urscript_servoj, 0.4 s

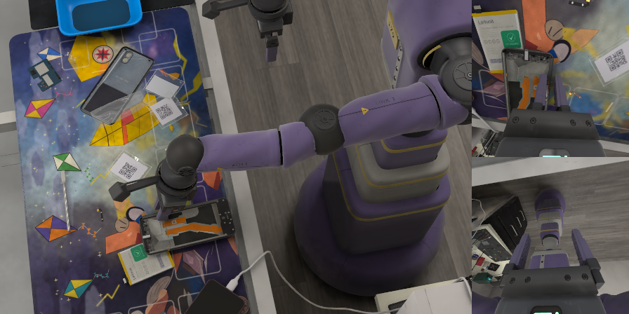R joints 94 23 -64 103 97 -116 82, 325 -41 130, 0 0 -100, 0 -100 0, 68. L joints 92 12 -87 18 78 -71 -170, 563 205 20, 33 10 -94, 5 -99 -9, 12. Torso joints 397. Camera 510 709 1323, -7 -41 -91, -98 19 -1
servoj([1.6439, 0.3998, -1.1128, 1.8037, 1.6879, -2.0176, 1.4315]) # right
rq_move(0) # right
servoj([1.6104, 0.2040, -1.5119, 0.3182, 1.3613, -1.2371, -2.9638]) # left
rq_move(211) # left
set_torso([0.397])

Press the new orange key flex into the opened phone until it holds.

servoj([1.6445, 0.4002, -1.1116, 1.8088, 1.6900, -2.0181, 1.4364]) # right
servoj([1.6349, 0.3512, -1.5266, 0.6255, 1.3371, -1.2966, -2.8036]) # left
